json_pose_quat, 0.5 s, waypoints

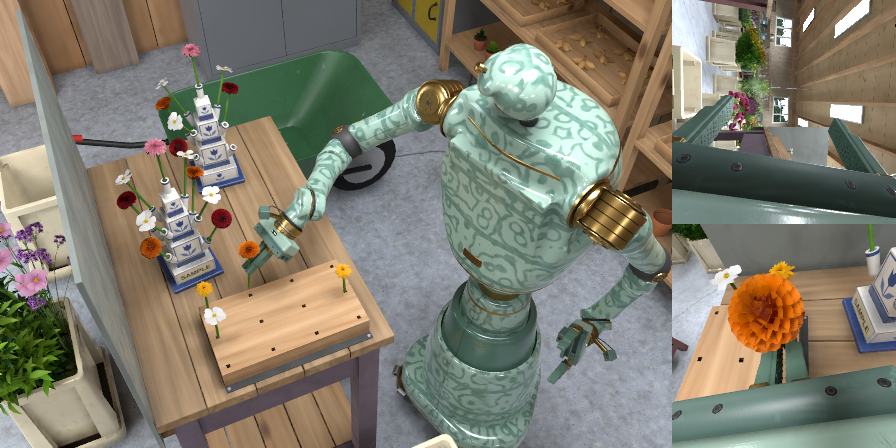R 587 -313 1012, 83 -8 -55, -7 -100 4, 6. L 81 264 783, 97 15 17, -15 -13 98, 110. Base. Camera 1033 645 2330, -39 -53 -75, -78 62 -3
{"right": {"position": [0.587, -0.313, 1.012], "rotation": [0.036, 0.881, -0.020, 0.472], "gripper": 0.006}, "left": {"position": [0.081, 0.264, 0.783], "rotation": [0.468, 0.445, 0.464, 0.606], "gripper": 0.110}, "base": [0.000, 0.000, 0.000]}

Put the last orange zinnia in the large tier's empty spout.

{"right": {"position": [0.483, -0.475, 1.057], "rotation": [0.150, 0.791, -0.207, 0.555], "gripper": 0.007}, "left": {"position": [0.080, 0.264, 0.783]}}
